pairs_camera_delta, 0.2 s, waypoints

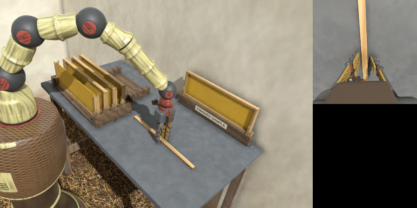R 26 165 1286, -9 81 58, -77 31 -56, 35. Base. Camera 895, 8 -81 -58

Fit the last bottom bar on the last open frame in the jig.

position x=-1 y=+1 z=+0 grip=-27 | base forward=+0 left=+0 turn_left=+0.0
